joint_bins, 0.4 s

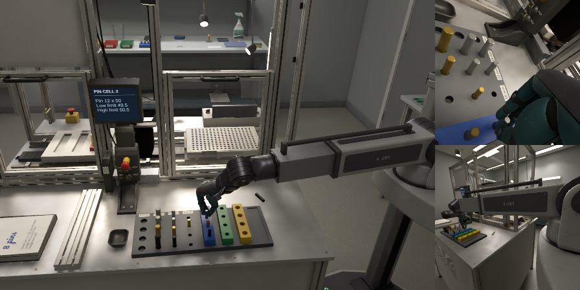R joints 8 87 151 -32 -66 60, 742 -172 962, 0 0 -100, 50 -87 0, 1, tips 15 39 122, 24 56 121, 6 55 123, -8 28 66, -16 31 58. Torso joints 697. Base. Camera 1042 682 1718, -32 -81 -49, -94 35 2

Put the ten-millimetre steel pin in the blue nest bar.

128 125 128 127 130 130 0 128 128 128 128 128 128 128 128 128 128 128 128 128 128 128 128 128 128 128
